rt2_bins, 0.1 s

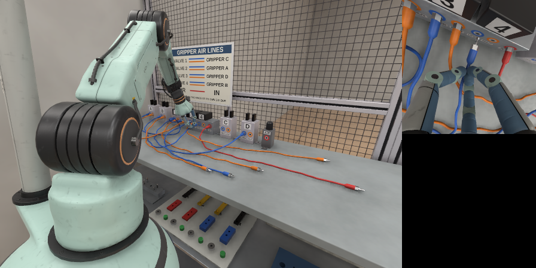R 587 320 61, 39 -10 -91, -16 -99 4, 1, tips 0 -14 147, 7 1 150, -3 2 148. Base. Camera -149 -323 366, 74 58 -34, 61 -79 -2

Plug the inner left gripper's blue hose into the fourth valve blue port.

0 129 130 128 128 128 128 237 128 128 128 128 128 128 128 128 128 128 128 128
